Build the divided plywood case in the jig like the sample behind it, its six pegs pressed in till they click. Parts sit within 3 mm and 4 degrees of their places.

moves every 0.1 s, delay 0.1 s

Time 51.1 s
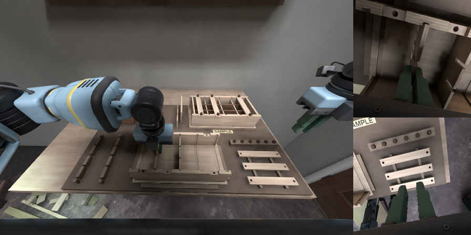C545 R593567307501600499600499499016e643535253 L485598307499600500600501500005e409541299 E500545

L500508500
L500506500
L500505500
L500505500
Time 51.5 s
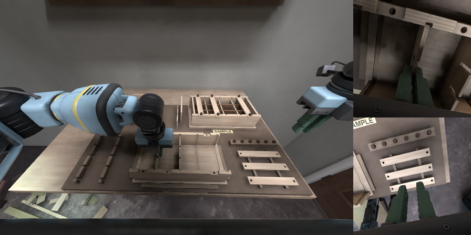C545 R593567307501600499600499499016e643535253 L485602307499600500600501501005e409543299 E500545

L500504500
hold
hold
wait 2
R496501503500499500514 L500500500500500500511
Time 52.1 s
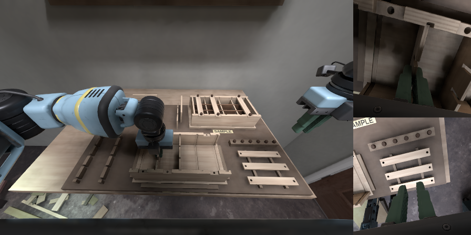C545 R593567307501600499600499499016e643535253 L485604307499600500600501501005e409544299 E500545

R490502507501500500500
R481504513 L500499500
R474506518501500500500 L500497500
R466509524502500500500 L500490500
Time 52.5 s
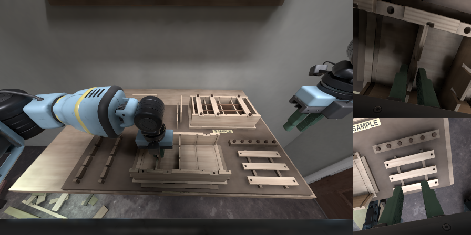C545 R588568310501600500600499499030e641535258 L485604307499600500600501501016e409544299 E500545

R460510528 L499483500
R457510530502500500500e472495539 L497475501
R456511530503500500500 L494469501500501500500
R456511530 L486467501500503500500
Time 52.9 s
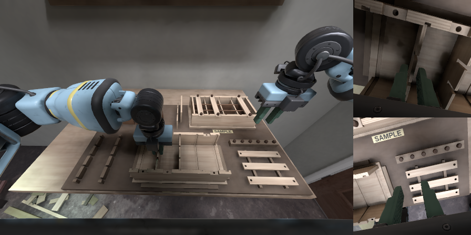C545 R571573321501600502600499499030e631534274 L484597307499600500600501501016e408541299 E500545

R456512530502500500500 L477469501500505500500
R456510530503500500500 L467474502500506500500
R456510530503500500500 L460480502500507500500
R456510530503501500500 L455483502500508500500e462493475
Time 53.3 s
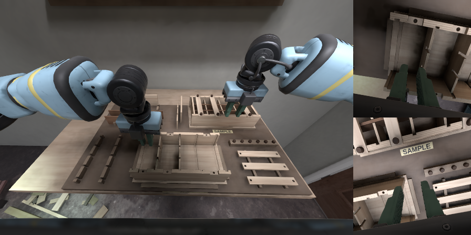C545 R552578334501600506600499499030e615534289 L475583308500600500600500494016e399535294 E500545

R456511530 L453485502500509500500
R456511530503500501500e457500520 L452486502499509500500
R457510530 L451486503499509500500
R458509530503500500500 L451486503500509501500
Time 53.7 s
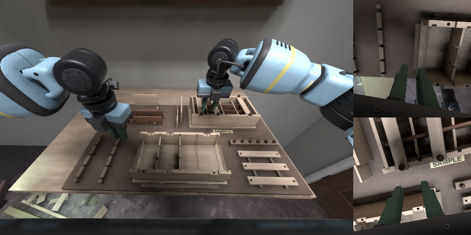C545 R535582346501600508600499498030e596535300 L457577308500600500598500483016e383533282 E500545

R458511529503500500500 L452486503500509501500
R463509526 L453486503500509500500
R471507521502500500500 L455487502500508500500
R481505515 L461489501500507501500
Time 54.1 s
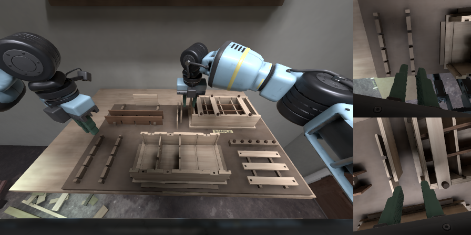C545 R514587359501599512600500498030e575537305 L433570309501600500595499468016e371534268 E500545

R488503509 L469491502500506501500
R495501504501500500500 L479494502500504500500
R499500502 L487496501500502500500
L494498500
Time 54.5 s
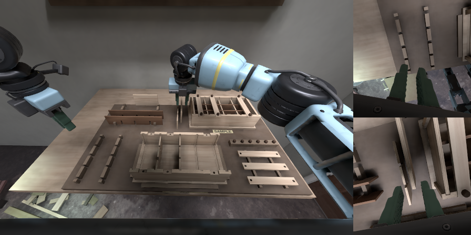C545 R508589364501599513600499498030e566537306 L419566310501600500591499459016e366535259 E500545

hold
hold
hold
B505500500
B517500499
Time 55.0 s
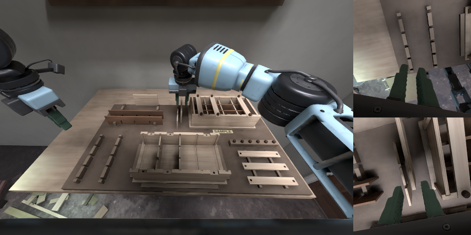C545 R508589364501599514600499498030e565537306 L417566310501600500591499459016e365535258 E500545

B532500497
B544499496
B546499496
B539499496
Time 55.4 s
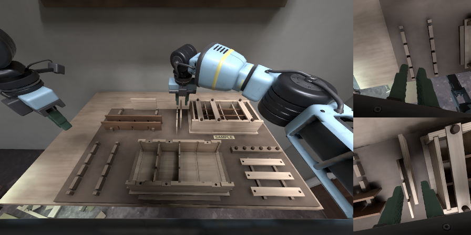C545 R508588364501599514600499498030e566537306 L417566310501600500591499459016e365535259 E500545

B524500497
hold
hold
hold
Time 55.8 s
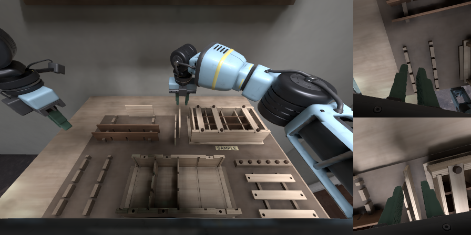C545 R508589364501599513600499498030e565537304 L417566309501600499591499459016e365535257 E500545

hold
hold
hold
hold
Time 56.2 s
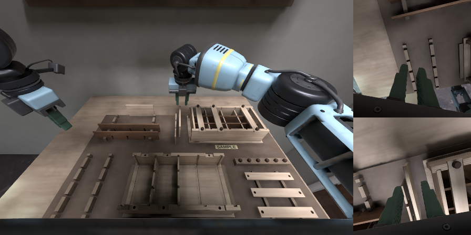C545 R508589364501599514600499498030e565537305 L417566310501600500591499459016e365535258 E500545

hold
hold
hold
R499503501
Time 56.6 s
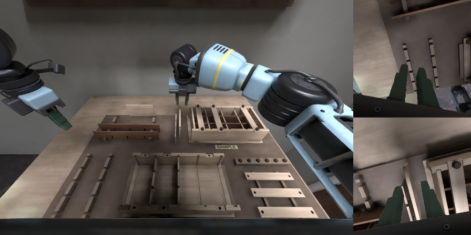C545 R508588364501599514600499498030e566537306 L417566310501600500591499459016e365535258 E500545

R497505501
R496506502500499500500
R496506502
R497507502
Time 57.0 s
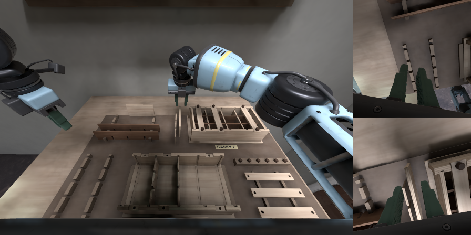C545 R507590364501599514600499498030e564538306 L417566310501600500591499459016e365535258 E500545

R497506502
hold
R499501500
hold
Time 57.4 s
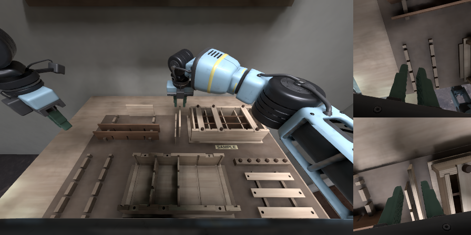C545 R506592365501599514600499499030e562539306 L417566310501600500591499459016e365535258 E500545

hold
hold
hold
R501500500
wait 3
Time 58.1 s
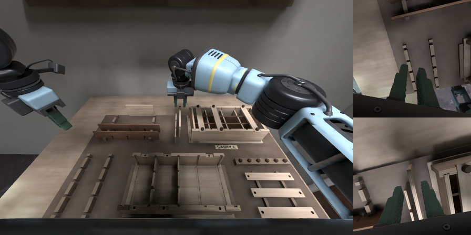C545 R506593365501599514600499499030e563539306 L417566310501600500591499459016e365535258 E500545

R500506499
R500513499
R500520500
R499523501
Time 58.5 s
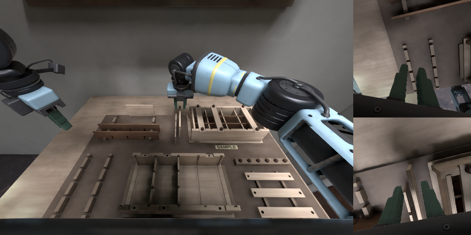C545 R506596365501599514600499499030e563541306 L417566310501600500591499459016e365535258 E500545

R499521500
R500515500
R501508500
hold
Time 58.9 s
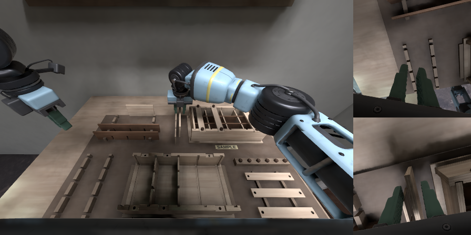C545 R506604365501599514600499499030e563545306 L417566310501600500591499459016e365535258 E500545

hold
hold
R499499500500499500470
hold
R500500500500500500500
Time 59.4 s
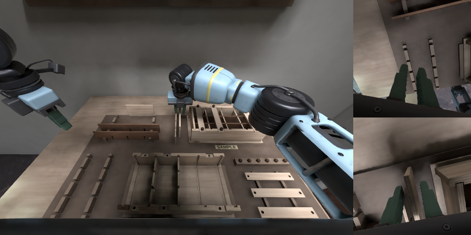C545 R506605365501599514600499499020e563546306 L417566310501600500591499459016e365535258 E500545

hold
hold
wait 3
R500495500
R500488500
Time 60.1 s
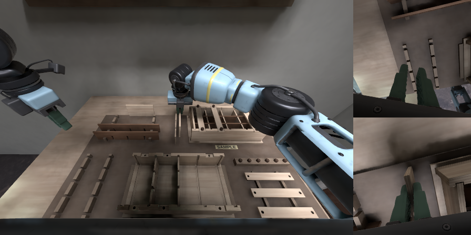C545 R506604365501599514600500499007e563546306 L417566310501600500591499459016e365535258 E500545

R500476500
R500468499
R501460496
R503459491
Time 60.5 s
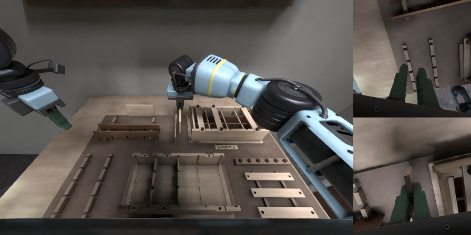C545 R506595365501599514600499499007e563541306 L417566310501600500591499459016e365535258 E500545

R508463484
R513473475
R518483466
R521491458
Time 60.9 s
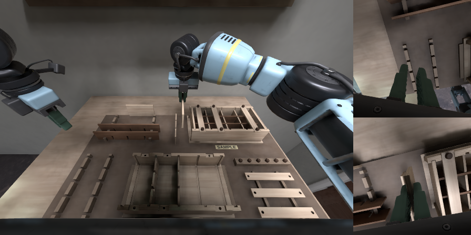C545 R509580358501599514600499499007e571533305 L417566310501600500591499459016e365535258 E500545

R523495453499499500500
R524497452
R524498451
R524498451
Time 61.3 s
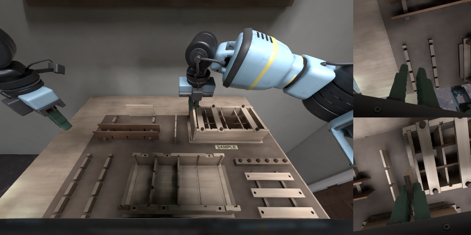C545 R519576339500599515600500500007e590531301 L417566310501600500591499459016e365535258 E500545

R524498451
R524498451
R524498451e529496483
R523499453e526496483
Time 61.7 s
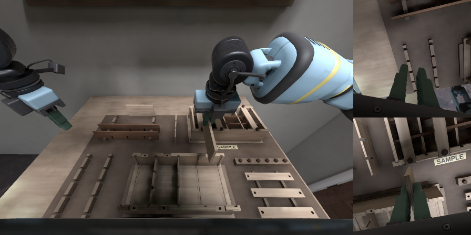C545 R530575317500599514600500500007e605531295 L417566310501600500591499459016e365535258 E500545

R521503458e523499484
R518508464499499500500
R513510473
R508513482
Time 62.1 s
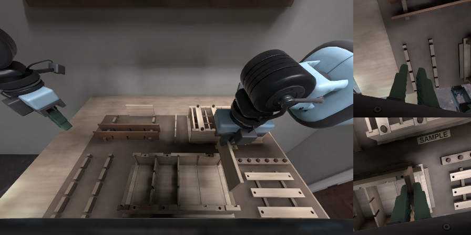C545 R539576299500599514600500501007e616531288 L417566310501600500591499459016e365535258 E500545

R503512491
R501509497
R500505500
hold
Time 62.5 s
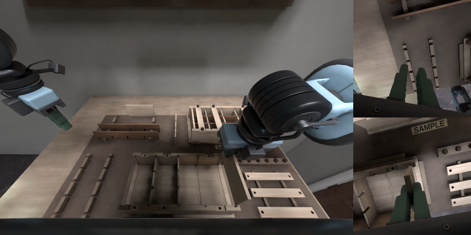C545 R541580294500599514600500501007e618534287 L417566310501600500591499459016e365535258 E500545

hold
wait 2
R500501500499500500500
R500502501499501500500
R500503501
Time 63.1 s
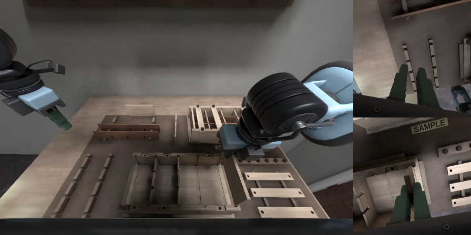C545 R541582294500599513600500501007e618534287 L417566310501600500591499459016e365535258 E500545

R500504500
R500504500
R500503500
hold
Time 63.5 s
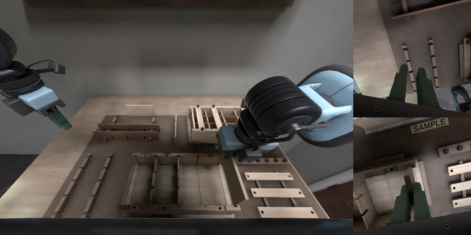C545 R541583294500599513600500500007e618535287 L417566310501600500591499459016e365535258 E500545

hold
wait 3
R500506500
R500512500
R500519500
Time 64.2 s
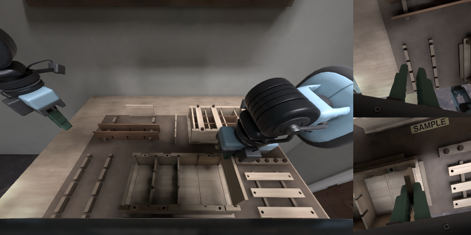C545 R541584294500599513600500500007e618536287 L417566310501600500591499459016e365535258 E500545

R500524501
R500526500e501512500
R501524500
R500517500
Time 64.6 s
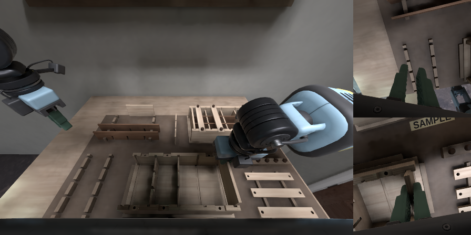C545 R541593294500599513600500500007e619541287 L417566310501600500591499459016e365535258 E500545

R500511500
R500508500
R500506500
R500506501
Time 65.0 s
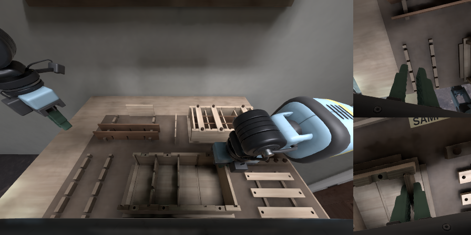C545 R541600294500599513600500500007e619544287 L417566310501600500591499459016e365535258 E500545

R500506501
hold
hold
hold
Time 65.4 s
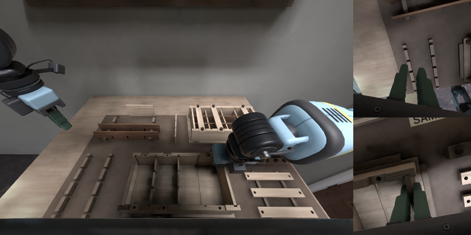C545 R541602294500599513600500500007e619546287 L417566310501600500591499459016e365535258 E500545

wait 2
R501503501500500500511 L503502505500502500514
R501502501 L506504510500505500500
R501501501 L510507518500509500500
R500498501 L514510526500513500500
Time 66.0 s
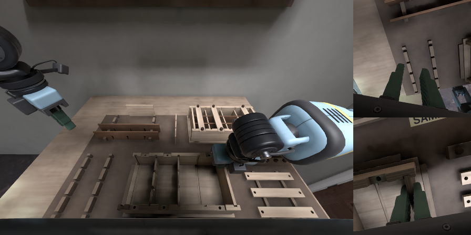C545 R541602294499599513600501501007e619546287 L418567312501600500590499455030e366535260 E500545

R500490501 L518513535500517500500
R501479500 L522515540500520500500
R504470500 L524517542500521500500
R509465502499500500500 L524518543501522500500e529501532
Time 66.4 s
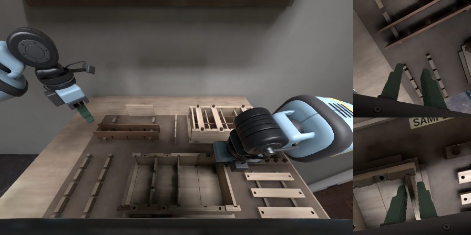C545 R541597294500599513600500500018e619543287 L425572326501600499576499435030e374537273 E500545

R518465505498500500500 L523518544501522500500e531502531
R528469507498500500500 L524516544501522501500e535504531
R537476510497500500500 L525518544501523501500e538506530
R544480512497500500500e528494466 L524516545501523500500e541504527
